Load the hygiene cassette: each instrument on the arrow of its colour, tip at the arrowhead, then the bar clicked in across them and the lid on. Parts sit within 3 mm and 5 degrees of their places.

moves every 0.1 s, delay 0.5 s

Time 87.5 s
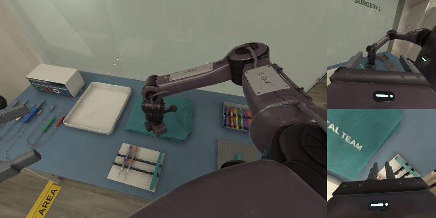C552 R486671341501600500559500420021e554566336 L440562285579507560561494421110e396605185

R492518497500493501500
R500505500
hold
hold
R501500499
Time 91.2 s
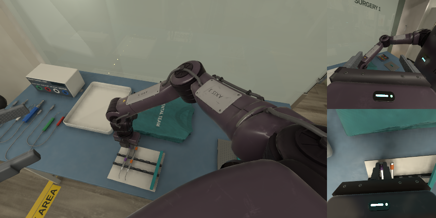C552 R457689335500600501597500475009e517576330 L440562285579507560561494421110e397605185

R558492509500532500500
R563498509500534500500
R564500509500536500500
R563500508499536500500e556497492
R562500508499536500500e554494488
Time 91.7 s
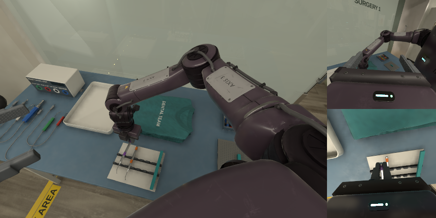C552 R462673336500600500594500465009e527566335 L440562285579507560561494421110e397605186

R562500509500536500500e552493484
R562500509500535499500
R563499509500535499500
R563499508500536500500
R562500508500536500500
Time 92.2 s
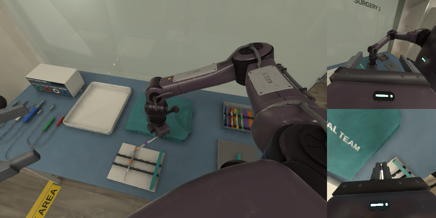C552 R495672341500600500552500415009e559566335 L440562285579507560561494421110e396605185

R561500508500535500500
R562499509500535500500
R562499509500535499500
R561499509500535500500
R561499509500536500500
